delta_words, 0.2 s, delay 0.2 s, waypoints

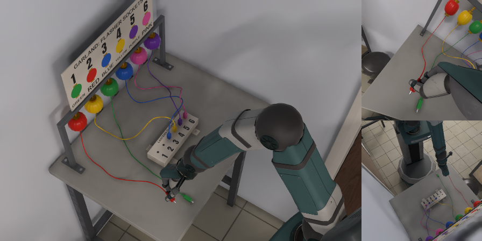R -4 1426 710, 13 95 -28, -66 30 69, 0, tips 42 49 117, 21 48 120, 6 34 76. Camera 1501, 1 82 57, 100 -1 0

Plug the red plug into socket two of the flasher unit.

R right 5 up 26 away 99 tipaway 16 cw 7 tipleft 18t483514495i500496499m500500500
